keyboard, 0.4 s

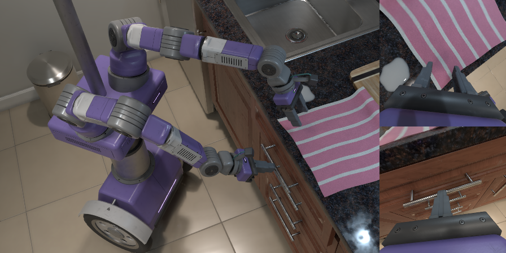R 109 1335 822, 85 50 16, 18 0 -98, 0. L 204 1189 912, 38 91 -19, -44 0 -90, 50. Camera 2148, -9 79 60, 99 11 0

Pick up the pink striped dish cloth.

R> d20 w7 L> d2 f14 s2
